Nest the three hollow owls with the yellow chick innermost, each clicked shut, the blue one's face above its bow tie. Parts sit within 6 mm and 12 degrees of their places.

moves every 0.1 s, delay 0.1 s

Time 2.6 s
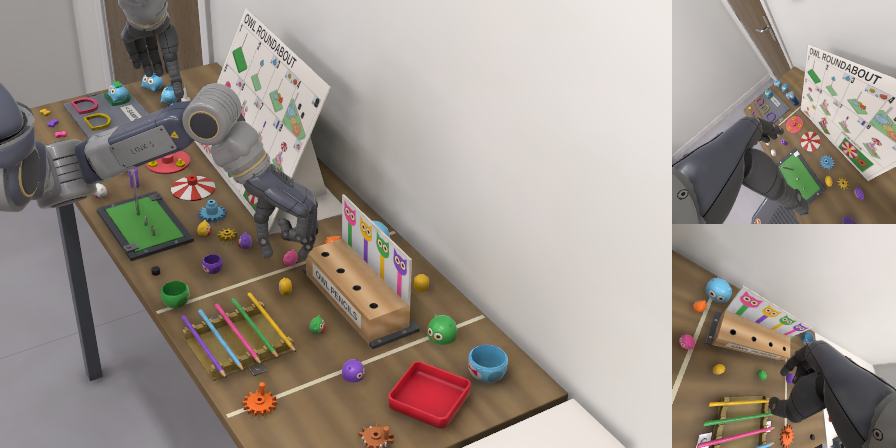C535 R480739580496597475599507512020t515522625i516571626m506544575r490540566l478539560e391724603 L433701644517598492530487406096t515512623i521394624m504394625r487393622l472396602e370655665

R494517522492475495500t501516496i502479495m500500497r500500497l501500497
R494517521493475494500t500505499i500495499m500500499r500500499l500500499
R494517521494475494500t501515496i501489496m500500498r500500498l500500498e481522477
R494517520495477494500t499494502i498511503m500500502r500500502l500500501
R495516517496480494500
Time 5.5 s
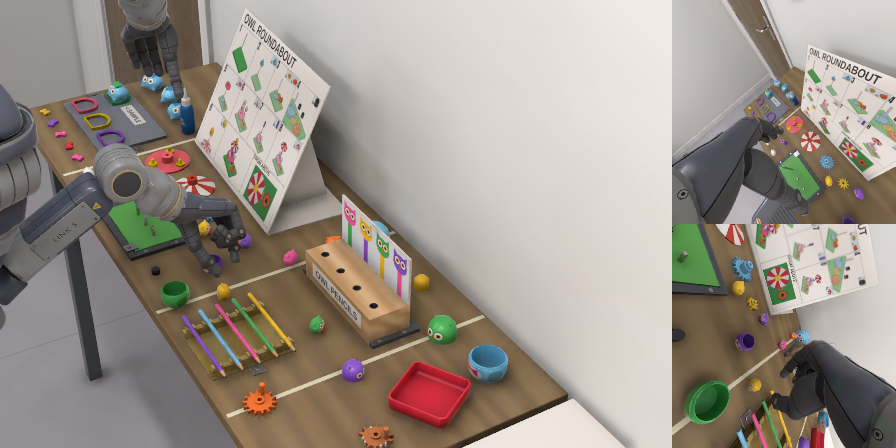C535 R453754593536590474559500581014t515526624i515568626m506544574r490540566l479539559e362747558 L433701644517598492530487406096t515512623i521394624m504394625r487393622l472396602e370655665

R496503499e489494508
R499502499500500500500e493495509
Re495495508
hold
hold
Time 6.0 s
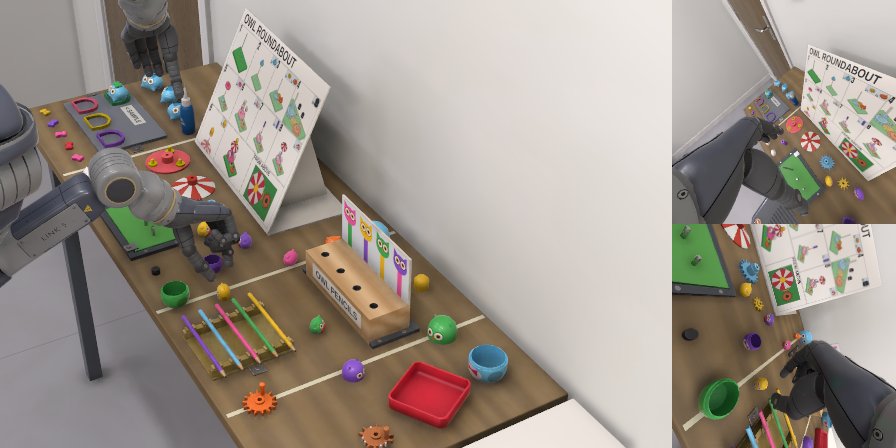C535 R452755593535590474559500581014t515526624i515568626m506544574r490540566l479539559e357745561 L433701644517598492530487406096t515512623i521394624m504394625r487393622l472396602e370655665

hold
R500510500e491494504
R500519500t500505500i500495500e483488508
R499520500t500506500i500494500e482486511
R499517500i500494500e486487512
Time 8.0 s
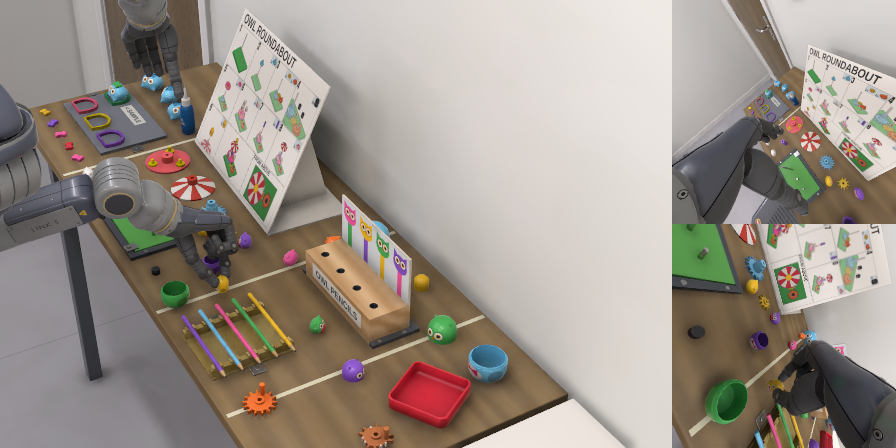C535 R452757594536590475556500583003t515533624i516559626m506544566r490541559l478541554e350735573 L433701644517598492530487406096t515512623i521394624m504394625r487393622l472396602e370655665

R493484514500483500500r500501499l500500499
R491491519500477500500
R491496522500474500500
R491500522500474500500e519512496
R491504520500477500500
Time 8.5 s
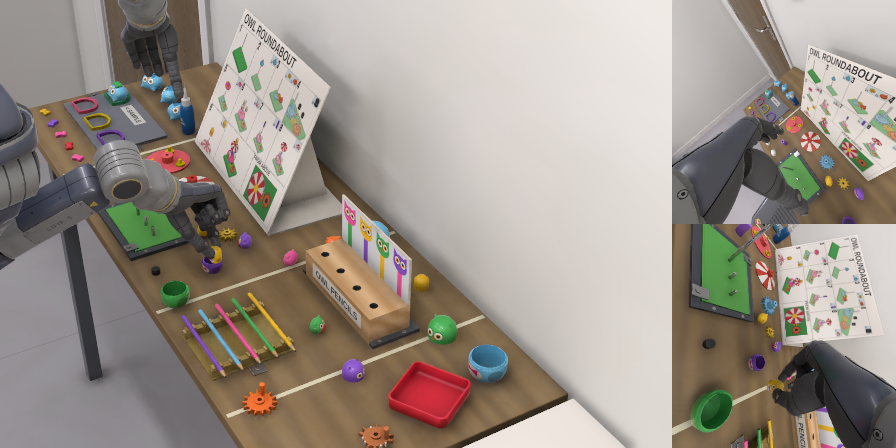C535 R448753605544590491518501598003t515533624i516559626m506544566r490541558l478541553e359742571 L433701644517598492530487406096t515512623i521394624m504394625r487393622l472396602e370655665

R492505517501480501500
R494506512501485501500
R496507508500490500500
R498506504500494500500
R499503501
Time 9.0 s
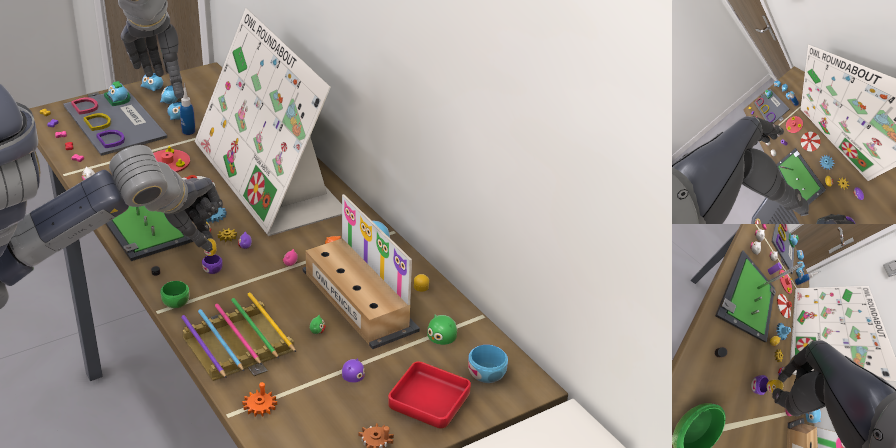C535 R446756611544590503493500600003t515533624i516559626m506544566r490541558l478541553e364745568 L433701644517598492530487406096t515512623i521394624m504394625r487393622l472396602e370655665

hold
R499501500
hold
hold
hold
R500507499
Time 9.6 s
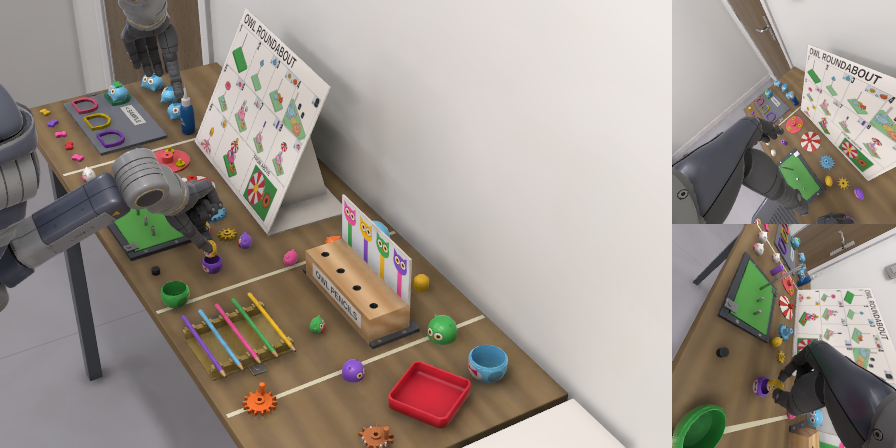C535 R446757611544590503493500600003t515533624i516559626m506544566r490541558l478541553e364745568 L433701644517598492530487406096t515512623i521394624m504394625r487393622l472396602e370655665

R500513499
R499513499
R499509500t501506499i501495499
R499505500t500502500i500498500
R499502499t500499500i500501500
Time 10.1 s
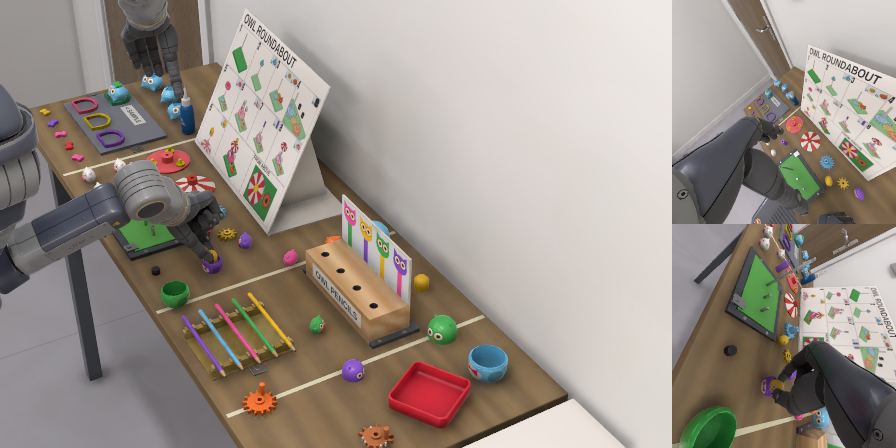C535 R446762612544590503493500600004t515533624i516559626m506544566r490541558l478541553e362745565 L433701644517598492530487406096t515512623i521394624m504394625r487393622l472396602e370655665

Rt500498500i500502500
Rt500497499i499503499
Rt500496500i499504500
Ri499506500m500500502r500499503l500500502
Ri500504500m500501504r500499504l500500503
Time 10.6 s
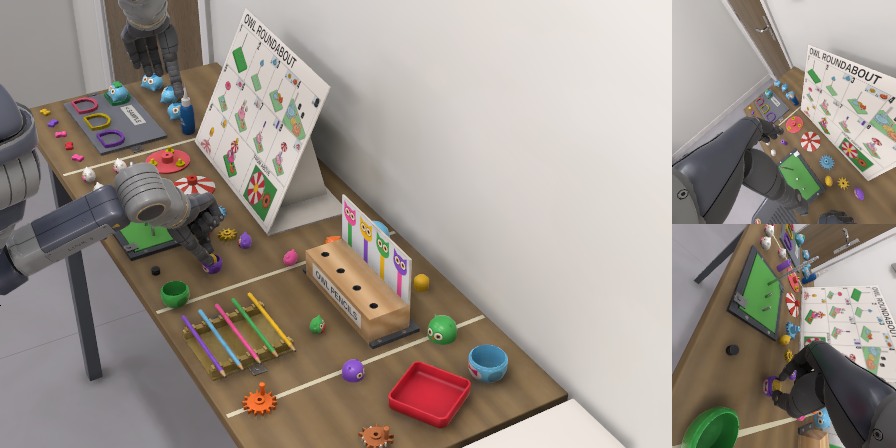C535 R446763611544590503493500600010t515529624i515563626m506544566r490541558l478541553e362745565 L433701644517598492530487406096t515512623i521394624m504394625r487393622l472396602e370655665

R500499500i500503500l500499503
R501492498t500492500i500508500m500500502r500500504l500500503
R503485494500501500500m500500502
R511483486500503500500m500500502e515502510
R520484477500504500500m500500502r500500502l501499502e522503512
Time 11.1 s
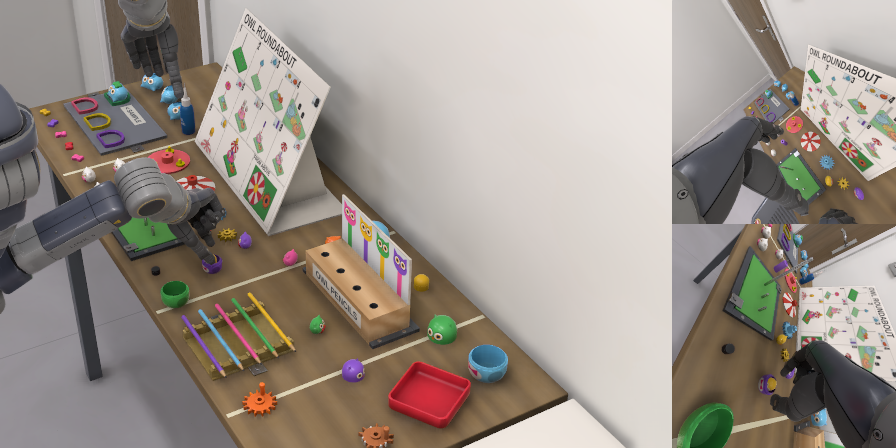C535 R447758610544590503494500600022t514521625i515573626m506545571r490540564l478540557e366746567 L433701644517598492530487406096t515512623i521394624m504394625r487393622l472396602e370655665

R527487469500505500500m500500502e529504511
R531490464500505500500l501499502e533503512
R532491463500505500500e535501515
R532493462500506500500m500499501e537498516
R533495462500507499500e538496516
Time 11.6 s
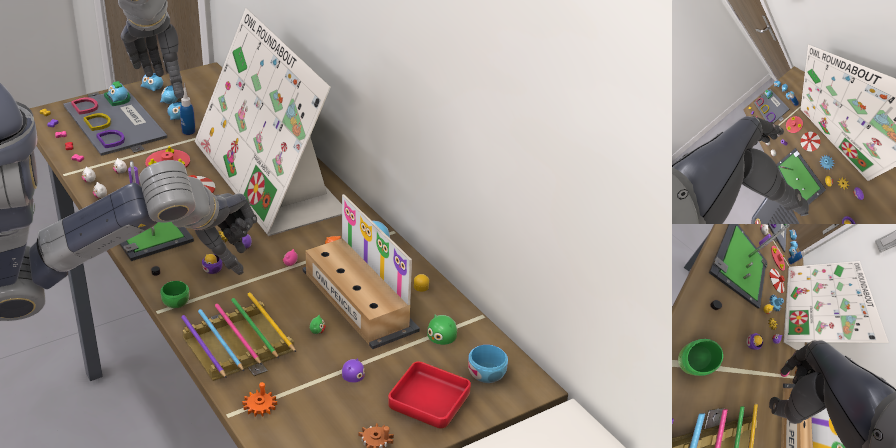C535 R465752590543590498504500600024t514520624i515574626m506544573r490540566l479539560e384747575 L433701644517598492530487406096t515512623i521394624m504394625r487393622l472396602e370655665

R533495462500507499500m500499501e540493515
R533496462500506500500e543491512
R533497461500506500500e543490507
R533498461500506499500e542490503
R533499462500507499500e541489499
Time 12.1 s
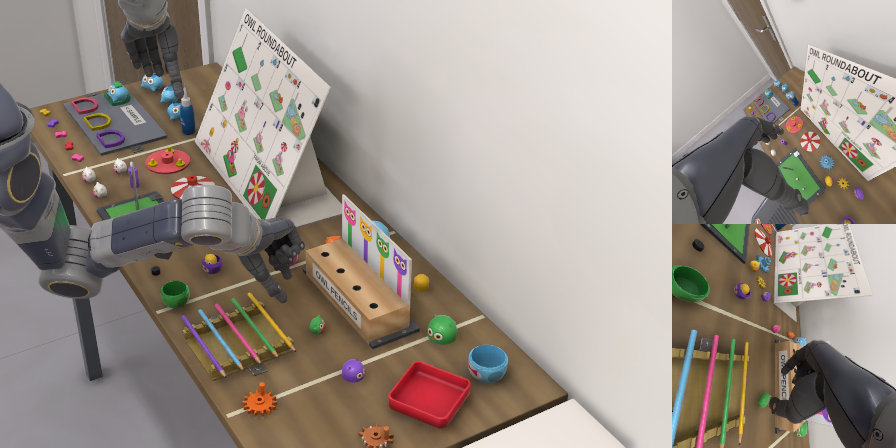C535 R482751571543590494514500599024t514520624i515574626m507544574r490540566l479539560e407742580 L433701644517598492530487406096t515512623i521394624m504394625r487393622l472396602e370655665

R532500463500507500500e539489495
R531501464500506500500e536489491
R527503467499505499500e529491490
R522505472499504499500e522493491
R516506481500503499500
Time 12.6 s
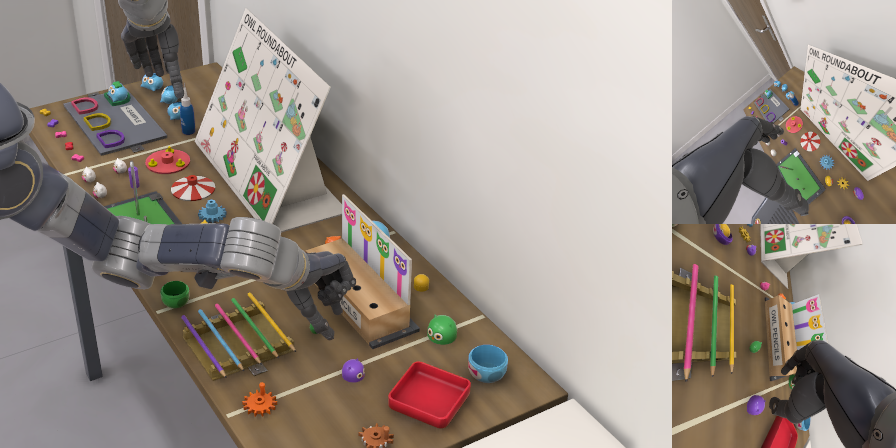C535 R499752552542590489525500597024t514520624i515574626m507543574r490540566l479539560e425737576 L433701644517598492530487406096t515512623i521394624m504394625r487393622l472396602e370655665

R510507488500503499500
R504505494
R500503498
R498501500500500500500
hold
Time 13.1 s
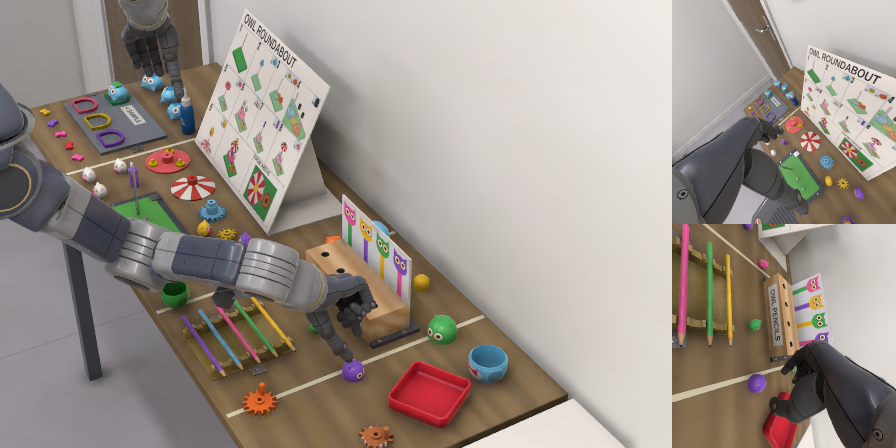C535 R503755547542590488528500596024t514520624i515574626m507544574r490540566l479539560e427737574 L433701644517598492530487406096t515512623i521394624m504394625r487393622l472396602e370655665

R499500500
hold
hold
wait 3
R498499501
hold
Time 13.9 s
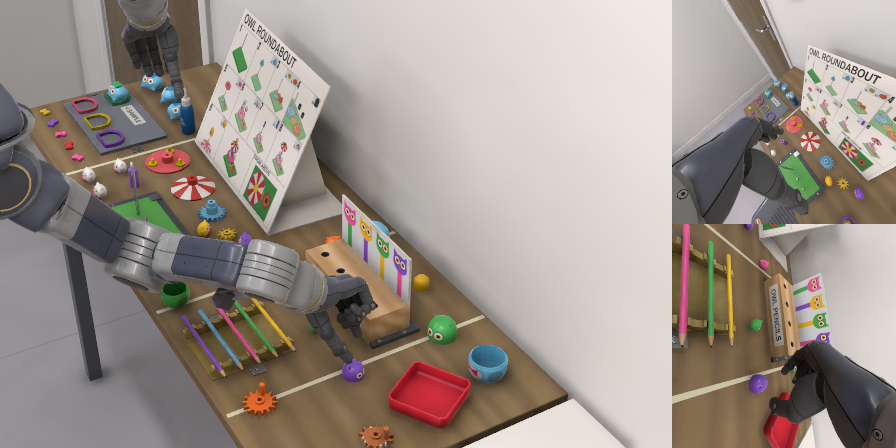C535 R503756548542590488528500596024t514520624i515574626m507543574r490540566l479539560e427737574 L433701644517598492530487406096t515512623i521394624m504394625r487393622l472396602e370655665

hold
hold
R499505500
R499512500
R499517500
R499518500t501505500i500495500
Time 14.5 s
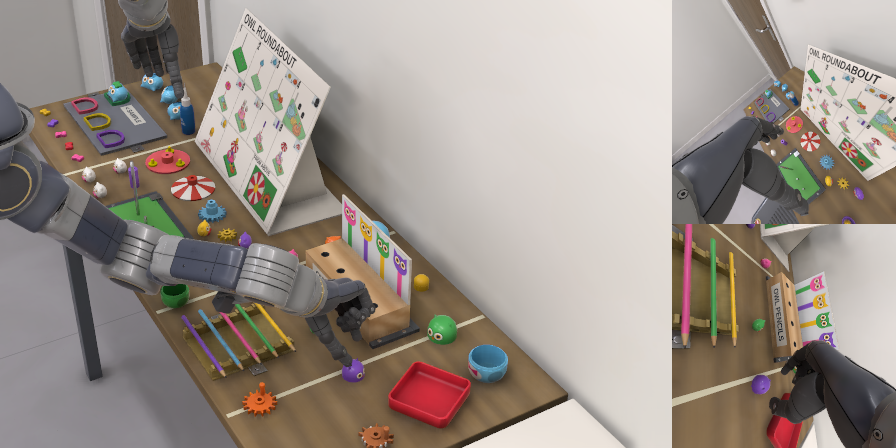C535 R503759548542590488528500596024t514520624i515574626m507543574r490540566l479539560e424738573 L433701644517598492530487406096t515512623i521394624m504394625r487393622l472396602e370655665

R499516500i500494500
R499511501t500505500i500494500
R498505501t500505500i500494500e498500502
Rt500504500i500494500
R499499500t500500499i500498500
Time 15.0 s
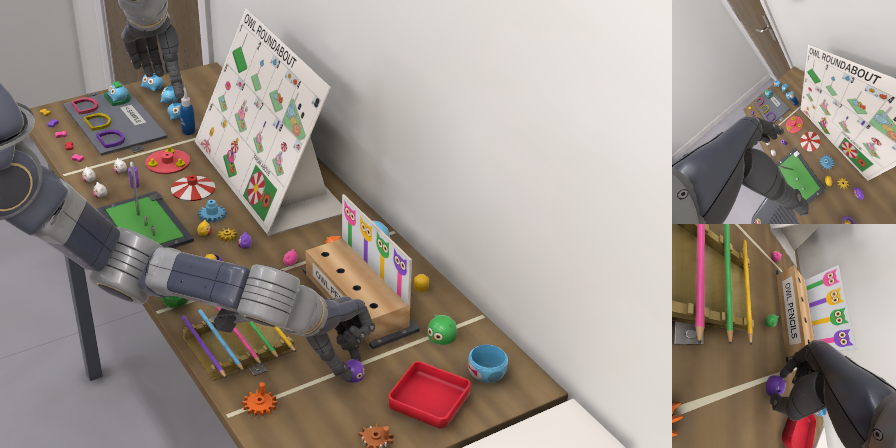C535 R503766548542590488528500596014t515526625i515567626m507543574r490540566l479539560e422740573 L433701644517598492530487406096t515512623i521394624m504394625r487393622l472396602e370655665

Rt501508498i501491497m500500499r500500499l500500499
Rt502517495i503483494m500500497r500500497l500500497
Rt502524493i503478492
Rt502521494i503482494m500500497r500500497l501500497
Rt501515496i502487496m500500497r500500497l501501498
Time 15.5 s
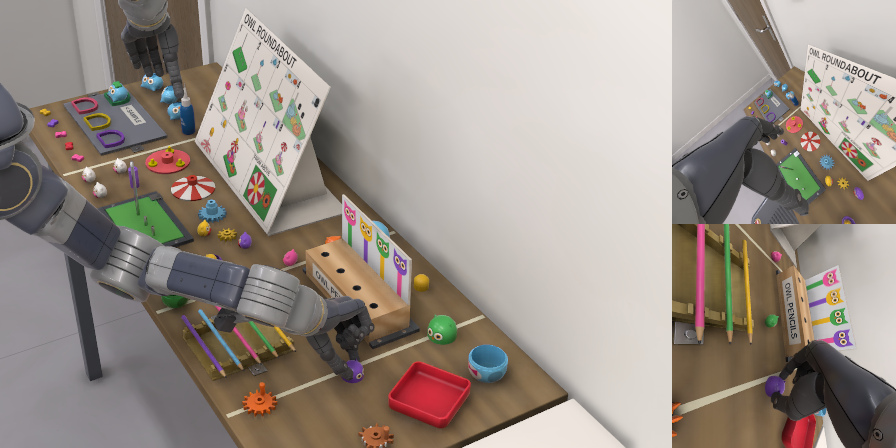C535 R503766548542590488528500596010t515528624i515563625m507544571r490540563l479539557e422740573 L433701644517598492530487406096t515512623i521394624m504394625r487393622l472396602e370655665

Rt502512497i502490497m500500497l501501498
Rt501510498i501492498m500500497r500500497l500501498
Rt501506499i501495499r499501498
hold
Rm500500501r500501501l500500501
hold
Rm500500502r500500502l500499502
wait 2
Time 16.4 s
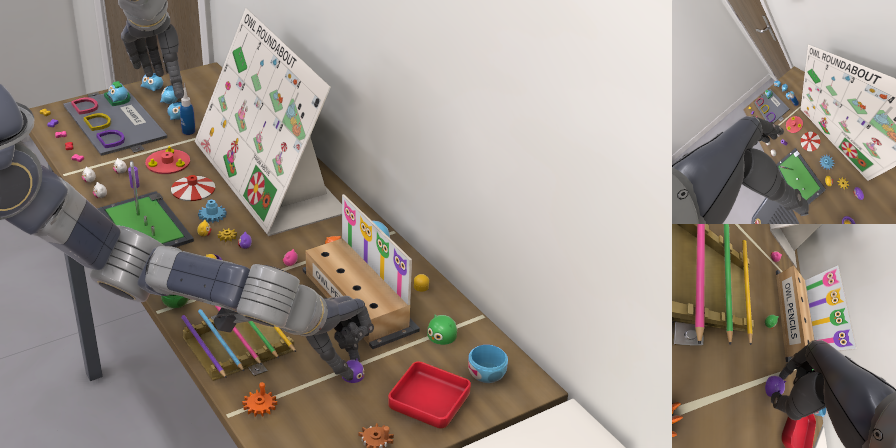C535 R503766548542590488528500596012t515527624i515564625m507544569r490541561l478540556e422740573 L433701644517598492530487406096t515512623i521394624m504394625r487393622l472396602e370655665

R499489499
R498478500
R493471507500499500500t501508498i500493498
R486470515500497500500m500500499r500500499l501501499
R476475526500496500500i501493498e488499513
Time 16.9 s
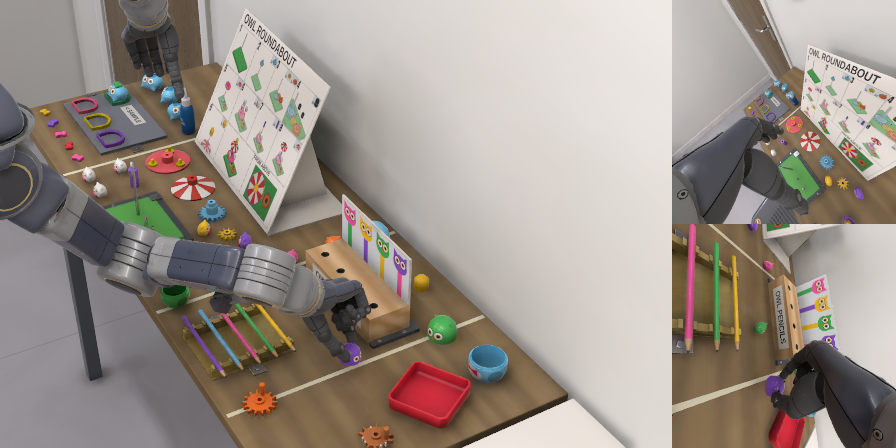C535 R500755551542590489526500597011t515528624i515564625m507544569r490541562l479540556e423738575 L433701644517598492530487406096t515512623i521394624m504394625r487393622l472396602e370655665

R468481534500495500500m500500498r500501498e476503516
R464487538500494500500l500500499e468507513
R464491539500494500500e464509508
R464494539500493500500m499500500e461510504
R464497539500493500500m499500501r500500501l500500501e460510500
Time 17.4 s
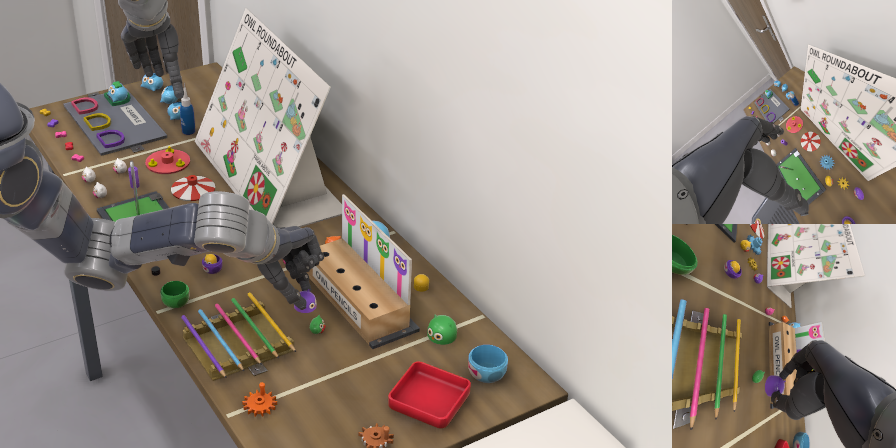C535 R482748571544590493515500599011t515528624i515564625m507544567r490542560l479540554e406742581 L433701644517598492530487406096t515512623i521394624m504394625r487393622l472396602e370655665

R464499539501494501500e458509496
R463500539501494501500m500500502r500499501e458509492
R463501539500493500500m500500501e459508487
R463503540500493500500m500500499r500500499l501500499e462508483
R464505540500494500500e465506480
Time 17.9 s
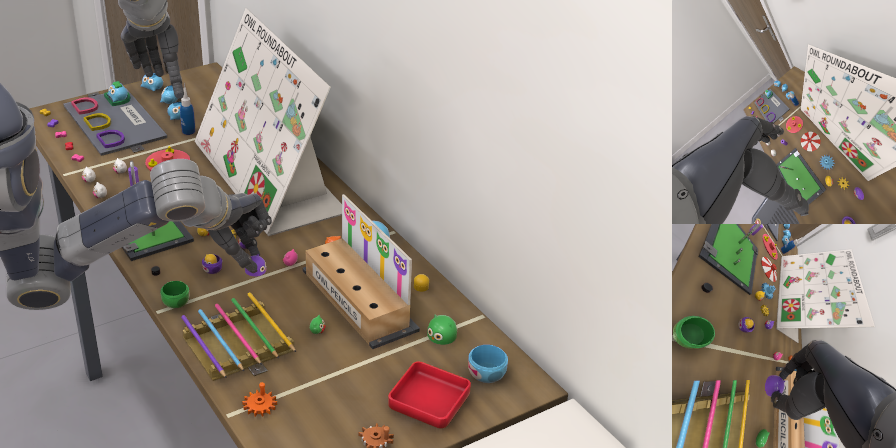C535 R462749593544590498503500600011t515528624i515564625m506544568r490541561l478540555e383747574 L433701644517598492530487406096t515512623i521394624m504394625r487393622l472396602e370655665

R465506538500494500500e469504479
R468507533501494500500e475502480
R473509528501495501500e481501482
R481510520500496501500e487501486
R488510513500497500500e491501489
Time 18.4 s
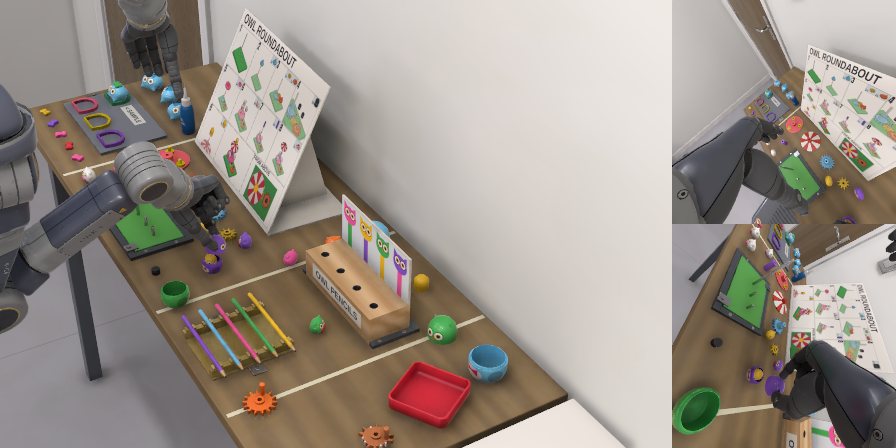C535 R447753610544590502494500600011t515528624i515564625m506544567r490541560l479540554e370749564 L433701644517598492530487406096t515512623i521394624m504394625r487393622l472396602e370655665

R493507506
R497503501
R499501499
R499501500
hold
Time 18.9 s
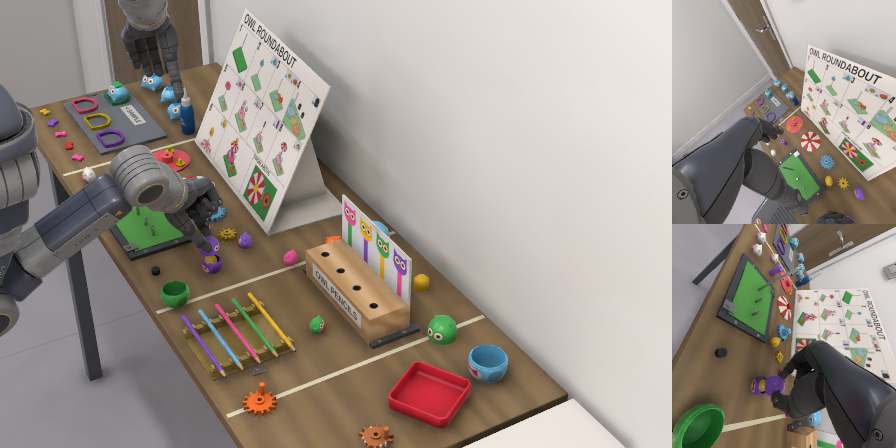C535 R446756611544590503493500600011t515528624i515564625m506544567r490541560l479540554e368749562 L433701644517598492530487406096t515512623i521394624m504394625r487393622l472396602e370655665

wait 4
R500500499
hold
hold
R499500499
hold
R499500499
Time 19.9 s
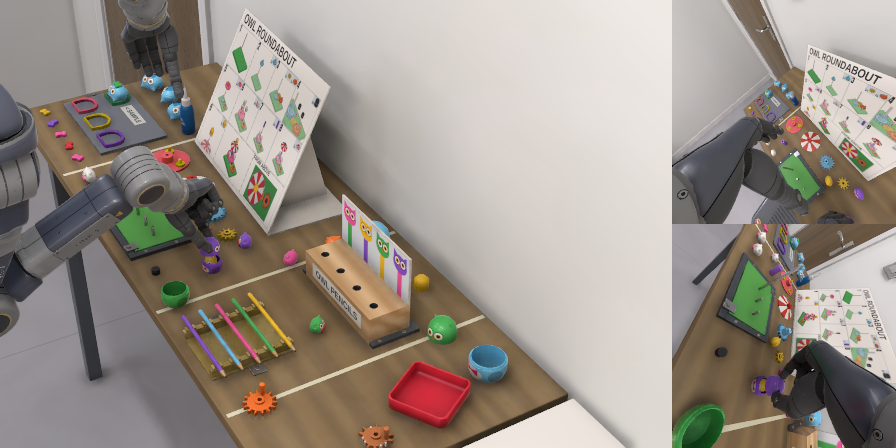C535 R446756611544590503493500600011t515528624i515564625m506544567r490541560l479540554e369749562 L433701644517598492530487406096t515512623i521394624m504394625r487393622l472396602e370655665

R500505499
R500511499
R500512500
R500509500
R499506499
